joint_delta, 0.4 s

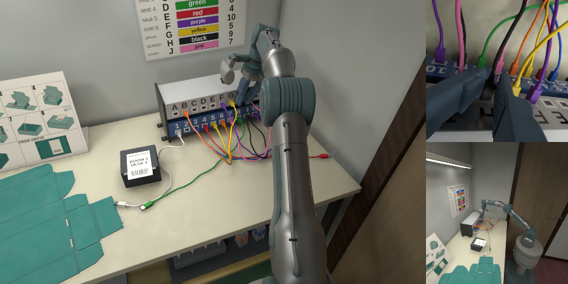R joints 14 51 46 16 84 -22, 744 -110 139, 6 26 -96, -12 96 25, 15. Torso joints 35. Base. Camera -94 175 724, 73 -15 -67, -22 -97 -2

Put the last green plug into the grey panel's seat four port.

R494453542494519449530 B500500500
